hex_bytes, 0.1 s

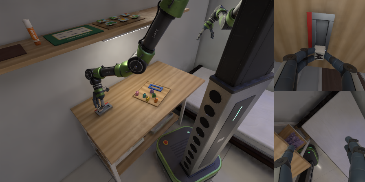R 636 507 1352, 0 100 4, 99 -1 15, 126, tips 0 -75 146, 12 74 147, -12 74 147. L -306 691 661, -19 97 -16, 71 2 -70, 20, tips 0 19 145, 12 -18 147, -12 -18 147. Base. Camera 757, -4 65 76, 100 6 0

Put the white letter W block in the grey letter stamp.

80080080080080080000080080080080080080080080080080B80E817800800800F50800800800800800800800800800800800800
